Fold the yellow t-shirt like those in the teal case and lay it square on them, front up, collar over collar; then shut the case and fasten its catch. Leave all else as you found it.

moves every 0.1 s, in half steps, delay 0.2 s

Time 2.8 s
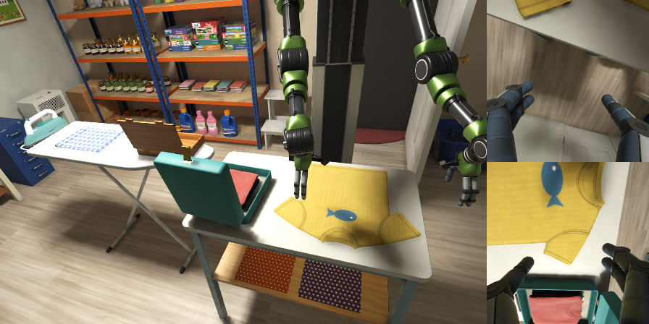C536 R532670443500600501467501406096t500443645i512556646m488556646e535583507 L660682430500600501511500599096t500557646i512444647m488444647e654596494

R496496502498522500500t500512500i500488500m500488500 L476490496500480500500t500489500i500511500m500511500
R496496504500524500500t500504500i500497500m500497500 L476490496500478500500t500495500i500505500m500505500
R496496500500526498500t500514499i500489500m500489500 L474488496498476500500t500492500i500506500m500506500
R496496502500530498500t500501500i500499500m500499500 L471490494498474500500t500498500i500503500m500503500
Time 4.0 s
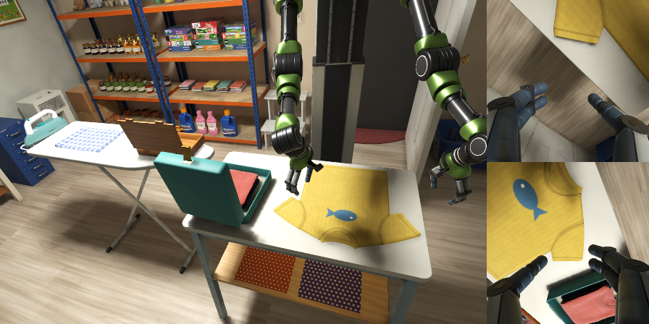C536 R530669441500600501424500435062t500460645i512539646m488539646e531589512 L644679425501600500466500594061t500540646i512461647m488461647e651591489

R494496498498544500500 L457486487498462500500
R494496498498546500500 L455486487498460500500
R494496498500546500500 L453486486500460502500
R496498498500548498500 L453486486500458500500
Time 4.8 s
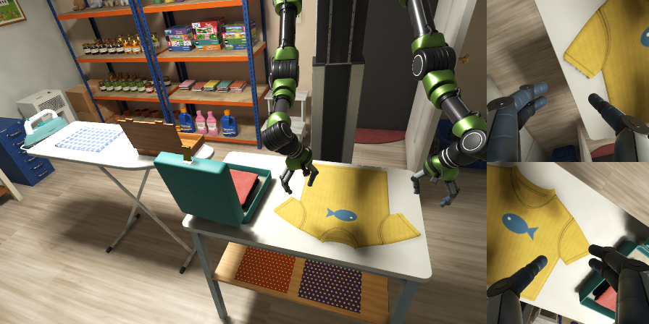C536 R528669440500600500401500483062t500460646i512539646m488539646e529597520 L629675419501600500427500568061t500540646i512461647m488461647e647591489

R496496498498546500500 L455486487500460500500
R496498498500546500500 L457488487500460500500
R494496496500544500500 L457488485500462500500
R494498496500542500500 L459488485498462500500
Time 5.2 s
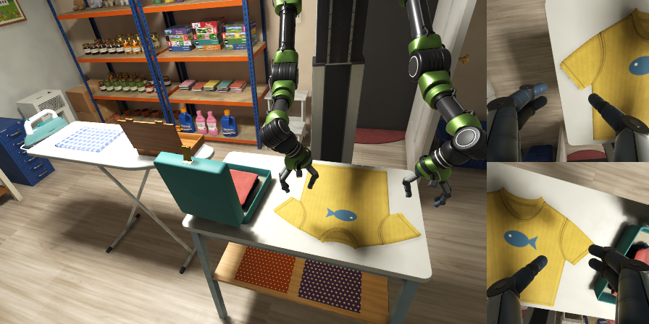C536 R527668439500600500401500510062t500460646i512539646m488539646e529601525 L622673416501600501413500549061t500540646i512461647m488461647e645592490

R494496496498540500500 L461488487498464500500
R496498498498538500500 L463488489498466500500
R496498500498538500500 L463488489498468502500
R498496500500536500500 L465490491498470502500
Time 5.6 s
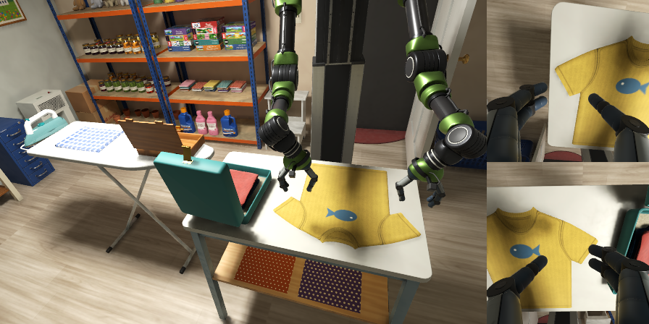C536 R526668438500600500406500533062t500460646i512539646m488539646e530603528 L615672414501600500405501530061t500540646i512461647m488461647e642593492

R498498500500534500500 L467490491498472500500
R498496498500530500500 L469492492500474500500
R496498498500528500500 L471492492500474500500
R496498498500526500500 L473492492500476500500
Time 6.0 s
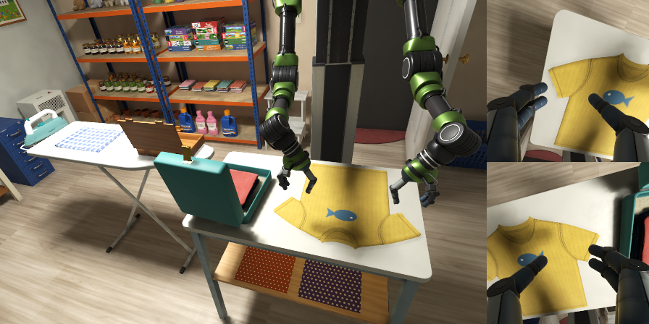C536 R526668437500600500414500552062t500460646i512539646m488539646e531605531 L609670411501600500401501513061t500540646i512461647m488461647e640594493

R498498500498526500500 L475490494498478500500
R498498500498524500500 L477492494498480500500
R498498500498522500500 L480492496498482500500
R498498500500520500500 L482494495500482500500
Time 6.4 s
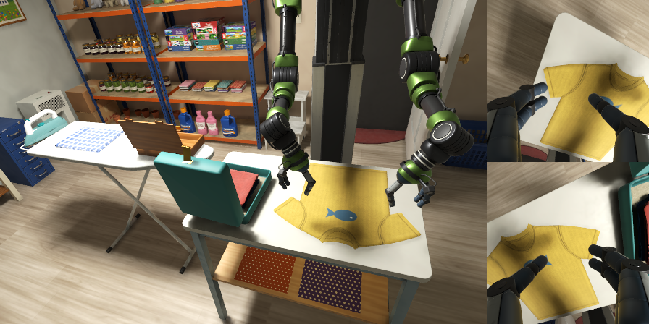C536 R525668437500600500423500564062t500460646i512539646m488539646e531607533 L605669410500600500400500500061t500540646i512461647m488461647e638594493

R498498500500518500500 L482492495500484500500
R498498500500518500500 L484494495500484500500
R498498500500516500500 L484494497500484500500
R500498500500516500500 L486494497498486500500
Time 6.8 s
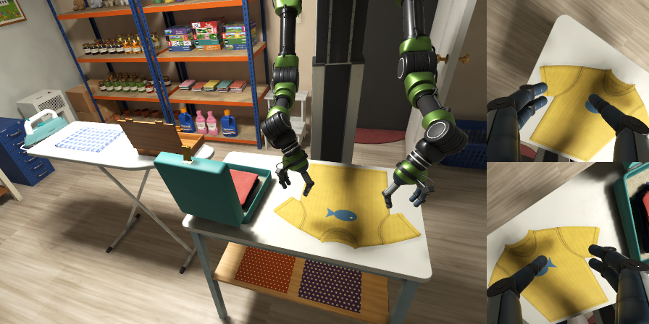C536 R524668436500600500431500572062t500460646i512539646m488539646e532608534 L601668408501600500401501490061t500540646i512461647m488461647e637594493

L490494501
hold
L498496502500498500500
L500498502
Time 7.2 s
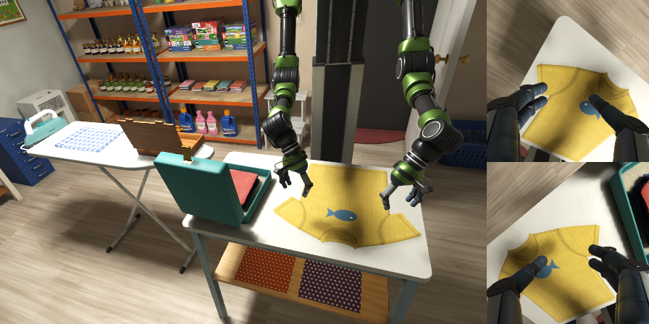C536 R524668436501600500436500577062t500460646i512539646m488539646e532608535 L599668408501600500401500484061t500540646i512461647m488461647e636595494

R500498502
hold
hold
hold
R500496506 L502496506
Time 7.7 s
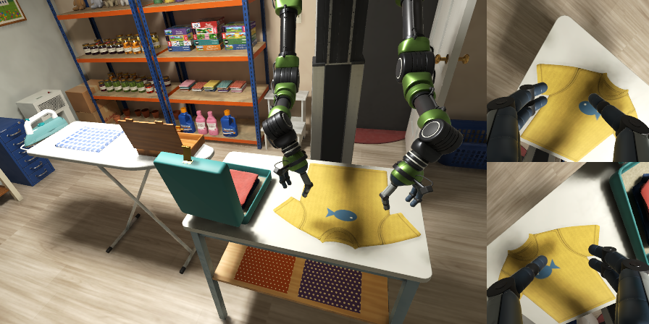C536 R524668436501600500436500577062t500460646i512539646m488539646e532608535 L599668408501600500401501483061t500540646i512461647m488461647e636594494

hold
L502496506
hold
hold
hold
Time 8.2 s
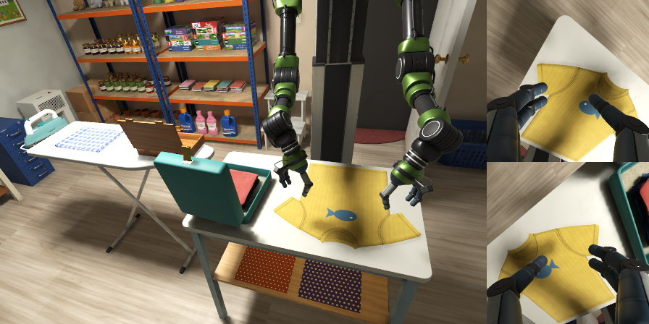C536 R524668437501600500436500577062t500460646i512539646m488539646e532608535 L600668408501600500401501483061t500540646i512461647m488461647e636595494

R500500502 L500500502
R500512502e500512494 L500512502e500508494
R500528502e500528496 L500528504e500526494
R502548502e500544496 L502548504e500542494
R502562502e500550494 L502562504e499544492
R502564502e500550494 L502562502e499544490
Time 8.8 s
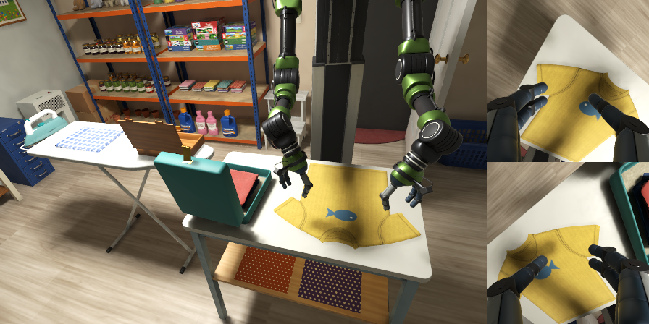C536 R524671437500600500436500577062t500460646i512539646m488539646e532612535 L600671408501600500401501483061t500540646i512461647m488461647e636599494

R500558502e500550496 L500556502e499546492
R500552502e500552496 L500552502e500548494
R500552504e500552496 L500552504e500550494
R500550504e500552496 L500550504e500550494
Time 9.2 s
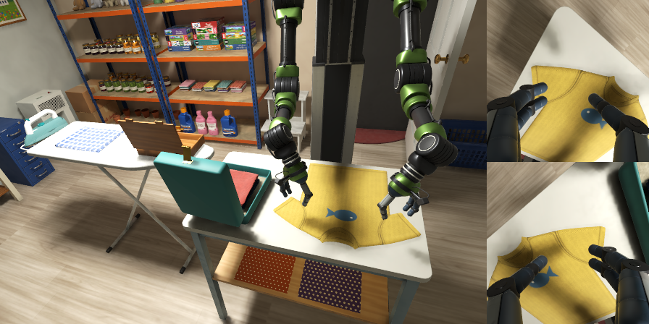C536 R524681436500600500436500577062t500460646i512539646m488539646e532621535 L600681408501600500401501483061t500540646i512461647m488461647e636607494

R500540502e500552496 L500540504e500552498
R500524502e500536496 L500524504e500536498
hold
hold
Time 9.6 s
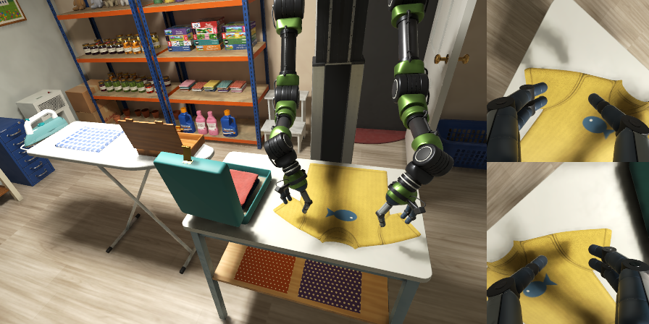C536 R524689437501600500436500577062t500460646i512539646m488539646e532630535 L600689408501600500401501483061t500540646i512461647m488461647e636617494

hold
hold
hold
hold
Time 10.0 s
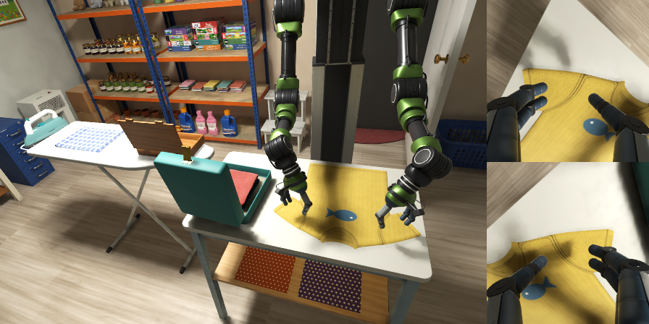C536 R524690437500600500436500577062t500460646i512539646m488539646e532631535 L600690408501600500401501483061t500540646i512461647m488461647e636617495

R500504502 L502504502
R500512502 L502512502
R498522504500498502500 L504522502
R496530504 L504528504500502502500
R496538506500496500500 L506536504
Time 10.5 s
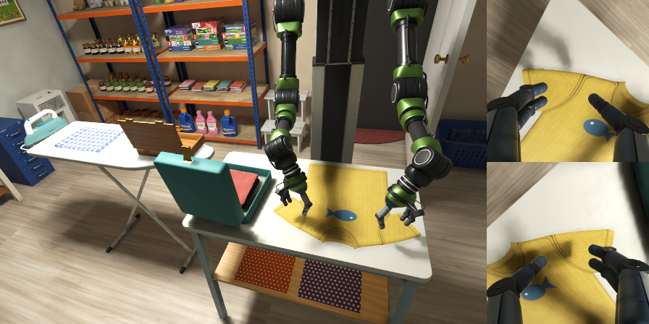C536 R524691437500600500436500577062t500460646i512539646m488539646e532631535 L600691408501600500401501483061t500540646i512461647m488461647e636617494

R496542506500496500500 L506540504
R496542506500494500500 L504540504
R496538506 L504536504498502500500
R498530504498496500500 L504530504
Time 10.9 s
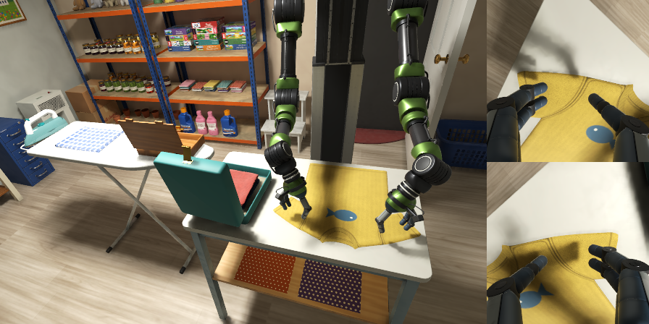C536 R524698437500600500434500575062t500460646i512539646m488539646e532630534 L601698408500600500401500484061t500540646i512461647m488461647e636614491

R498522504 L504522504
R500512504
R500506504 L502504504500500500500
hold
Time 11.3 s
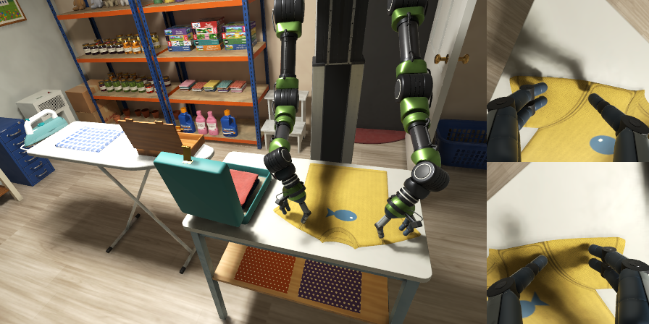C536 R523703438500600500433500574062t500460646i512539646m488539646e531630534 L601703408500600500401500485061t500540646i512461647m488461647e635610487

hold
R500498502
hold
R500498502
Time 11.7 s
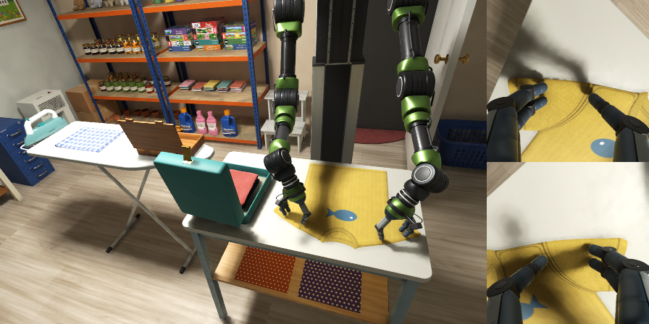C536 R523704438500600500433500574062t500460646i512539646m488539646e531630534 L601704408500600500401500485061t500540646i512461647m488461647e635608486

R500502502 L500498506
R500504502 L500502506
R500506502 L500504506
R500506502
R500506502 L501502508e497472484
R500506502 Le497480488
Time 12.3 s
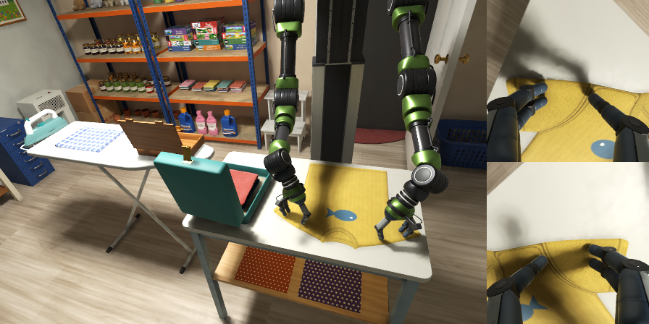C536 R523704438500600500433500574062t500460646i512539646m488539646e531630533 L601705408500600500401500485061t500540646i512461647m488461647e634604483

R500504502 L503498510
R500504502 Le500494496
hold
hold
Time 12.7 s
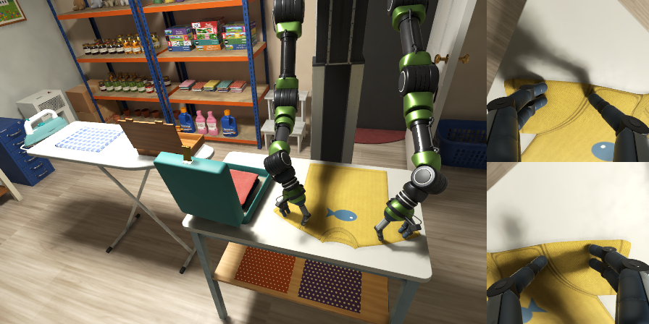C536 R523706438500600500433500574062t500460646i512539646m488539646e531630533 L601706408500600500401500485061t500540646i512461647m488461647e634600481

hold
hold
L500496506
hold
R500502502 L501498508
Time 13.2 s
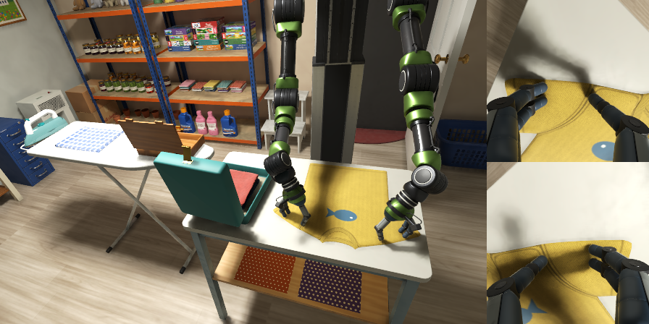C536 R523706438500600500433500574062t500460646i512539646m488539646e531629533 L601705408500600500401500485061t500540646i512461647m488461647e634601481

L503498508
hold
hold
Rm500500501
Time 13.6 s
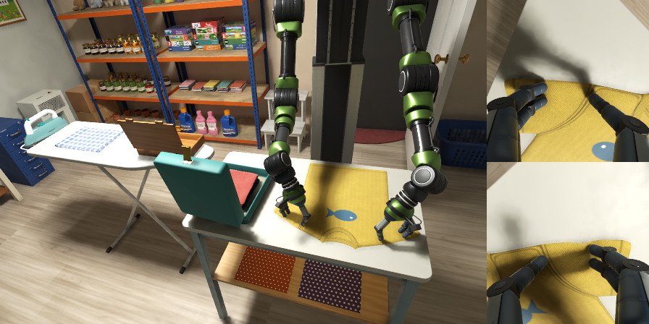C536 R523706438500600500433500574062t500460646i512539646m488539646e531629533 L601706408500600500401500485061t500540646i512461647m488461647e634602482

hold
L500496506
Le500510506
Rt500499500i500501501
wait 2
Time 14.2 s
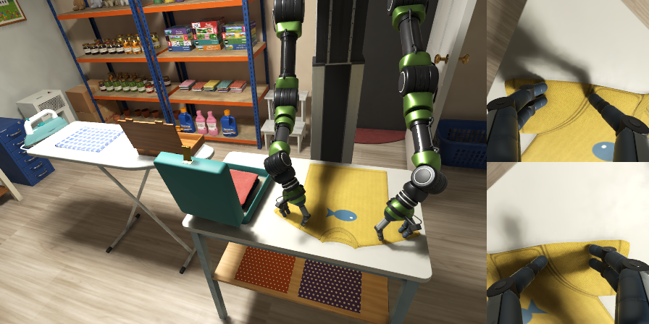C536 R523706438500600500433500574062t500460646i512539647m488539647e531629533 L601706408500600500401500485062t500540646i512461647m488461647e634603482

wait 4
Rm500501500 Lm500499499
hold
Ri500500499
Rm500500499
Lm500500501
hold
hold
hold
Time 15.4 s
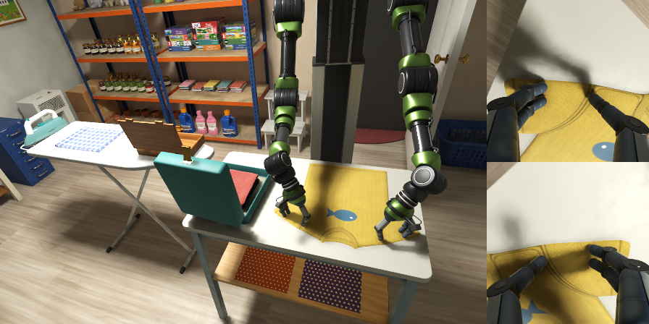C536 R523706438500600500433500574062t500460645i512539646m488539646e531629533 L601706408500600500401500485062t500540646i512461647m488461647e634603483

Rt500501500m500500501
Ri500500501 Le501510508
Le503512508
Le503510510
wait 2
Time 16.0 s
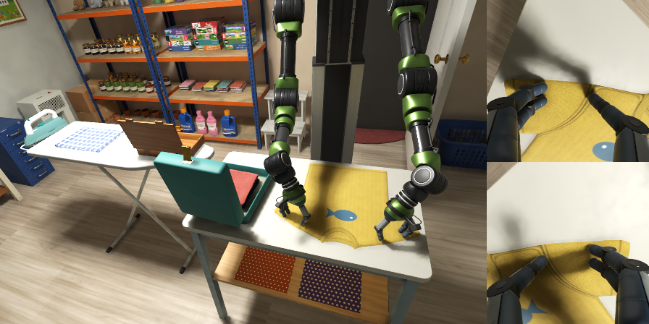C536 R523706438500600500433500574062t500460645i512539647m488539647e531630533 L601706408500600500401500485062t500540646i512461647m488461647e635605484

hold
Rt500499500 L500498506
R500504504500500500500 L501500508500500498500
hold
hold
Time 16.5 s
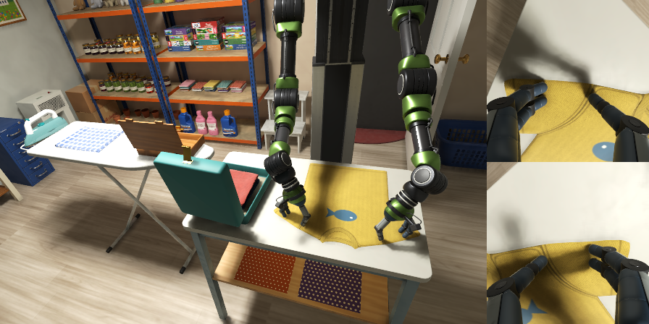C536 R523706438500600500433500574062t500460645i512539647m488539647e531629533 L601706408500600500401500485062t500540646i512461647m488461647e635604483

Lm500500499
Ri500501500
Rt500501500m500501500
hold
L500496506
L500490504m500500501e503520514
L502480504e506542532
L502468504
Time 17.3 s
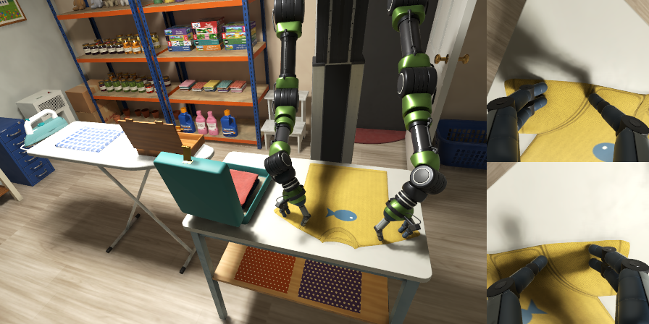C536 R523706438499600500433500574062t500460645i512539647m488539646e531629533 L601706409501600500401501485062t500540646i512461647m488461646e634604483

L502458504
L500458504
L500462504
L500476504
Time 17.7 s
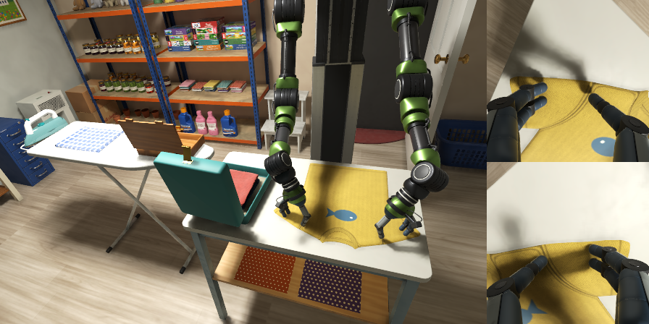C536 R523706438499600500433500574062t500460645i512539647m488539646e531629533 L601701408501600500401501485062t500540646i512461647m488461647e636614491

Rt500500501m500500501
L500494502
hold
hold
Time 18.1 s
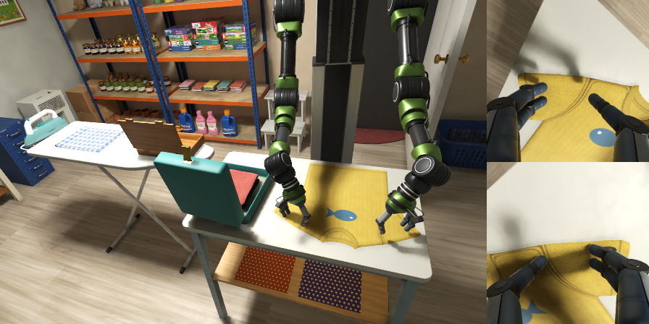C536 R523706437499600500433500574062t500460646i512539647m488539647e531629533 L602698409501600500401501485062t500540646i512461647m488461647e636616492

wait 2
Rt500500499
L498498502
hold
Rm500501500
hold
R500504504500500500500
hold
